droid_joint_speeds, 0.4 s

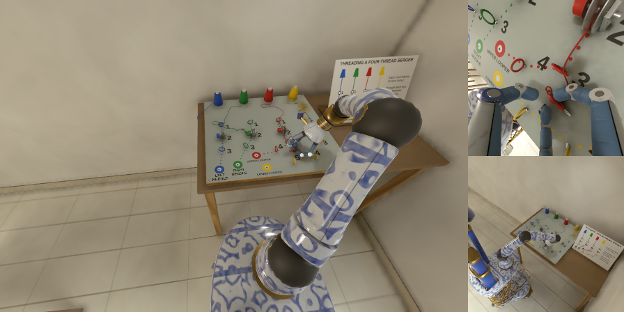R joints 47 37 15 88 17 76 48, 474 -177 798, -1 52 -85, 3 -85 -52, 27, tips 0 -21 133, 18 11 132, -19 11 133. Torso joints 348. Base. Head -6 51. Camera 15 142 1366, 62 -7 -78, -11 -99 0

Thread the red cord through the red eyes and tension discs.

[0.00, -0.04, 0.02, 0.02, -0.05, -0.03, -0.11, 0.84, 0.000, 0.008, 0.000, -0.005, -0.005, 0.002, 0.007, -0.005, 0.000, 0.000, 0.000, 0.000, 0.000, 0.00, 0.00]
